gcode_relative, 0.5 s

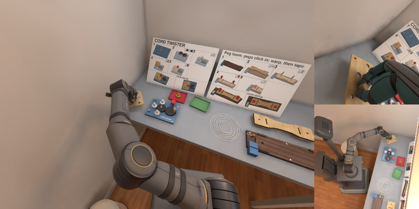R 484 369 74, 0 0 -100, 99 -14 0, 9, tips 13 27 104, 20 48 106, 5 49 105. Base. Head 7 50. Camera 16 170 617, 64 8 -76, 13 -99 0

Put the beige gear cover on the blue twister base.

G91 G1 X-7.2 Y-65.3 Z17.7 A0.2 B-0.1 C-20.3 S0.0
M100 (thumb) 0.0 2.2 0.0
M100 (index) 0.1 -1.3 -0.3
M100 (middle) -0.1 -2.0 -0.9
